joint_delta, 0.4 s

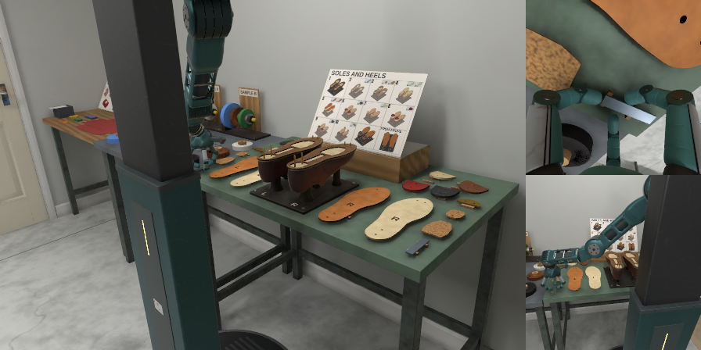R joints -71 37 42 -40 -66 -101, 310 462 6, 0 0 -100, -100 -9 0, 37, tips 0 -27 137, 23 13 137, -23 13 136. Torso joints 761. Base. Camera -533 -879 553, 61 71 -35, 74 -67 -6

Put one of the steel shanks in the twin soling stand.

R501502491498506505499t500500500i500500500m500500500 B500500500
